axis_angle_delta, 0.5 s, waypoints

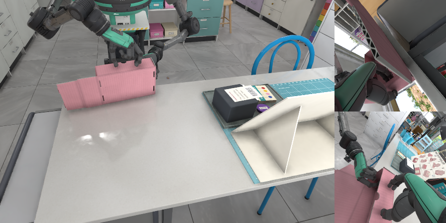R 550 -10 909, 2 2 -100, 6 100 2, 58, tips 14 11 125, 23 83 126, 6 84 125, -10 41 66, -21 39 60. L 523 80 817, 98 17 -4, -18 98 0, 22, tips 15 -28 125, 23 -65 125, 6 -64 125, -9 -40 63, -21 -39 59. Base. Camera 1272 -10 1284, -74 16 -65, 20 98 2

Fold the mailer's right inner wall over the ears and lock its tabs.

right position: 0.2 0.1 -1.8; rotation: 0.95 0.31 0.10 1.8; gripper: 4.2; thumb: 0.1 0.9 0.0; index: 0.0 0.0 0.0; ring: 0.0 0.0 -0.1; little: 0.0 0.0 0.0
left position: 0.4 0.5 -0.2; rotation: -0.09 0.99 0.09 0.4; gripper: 0.0; thumb: 0.6 -4.6 -2.4; index: -0.3 2.3 -0.9; middle: -0.1 2.1 -1.1; ring: 0.0 0.0 -0.1; little: 0.0 0.0 -0.2
base: 0.0 0.0 0.0
